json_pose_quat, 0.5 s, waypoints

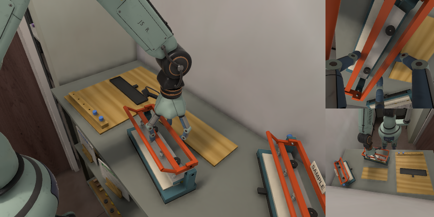R 436 -140 118, 0 0 -100, 97 -23 0, 79, tips 0 -56 147, 37 20 146, -38 22 146. Base. Camera 97 -504 614, 50 59 -63, 77 -63 3
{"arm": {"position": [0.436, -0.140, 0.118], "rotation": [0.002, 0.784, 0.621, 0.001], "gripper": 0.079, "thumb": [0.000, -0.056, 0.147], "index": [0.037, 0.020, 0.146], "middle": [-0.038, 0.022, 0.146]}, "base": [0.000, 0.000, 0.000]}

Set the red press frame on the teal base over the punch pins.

{"arm": {"position": [0.436, -0.140, 0.114], "rotation": [-0.001, 0.784, 0.620, 0.001], "gripper": 0.063, "thumb": [0.000, -0.034, 0.144], "index": [0.026, 0.005, 0.142], "middle": [-0.027, 0.006, 0.142]}, "base": [0.000, -0.001, 0.000]}
